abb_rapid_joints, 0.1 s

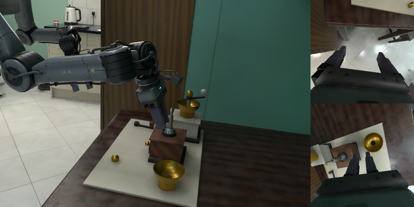R joints 30 6 20 78 -65 -86 -112, 621 -336 949, 36 2 -93, -37 -91 -16, 23. L joints -15 35 -16 129 -61 -53 -106, 315 149 885, 34 -33 -88, -45 -88 15, 94. Torso joints 507. Camera 508 -1046 1281, 11 93 -36, 99 -9 8
T_ROB_R: MoveAbsJ [29.6,6.0,20.2,77.8,-64.9,-86.0,-112.2], vmax, fine, tool0;
T_ROB_R: g_MoveTo 22.8;
T_ROB_L: MoveAbsJ [-14.8,35.4,-16.4,128.9,-60.8,-52.9,-106.2], vmax, fine, tool0;
T_ROB_L: g_MoveTo 94.0;
Set_torso [506.9];

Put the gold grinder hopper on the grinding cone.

T_ROB_R: MoveAbsJ [27.5,11.3,19.8,73.1,-61.6,-78.4,-112.4], vmax, fine, tool0;
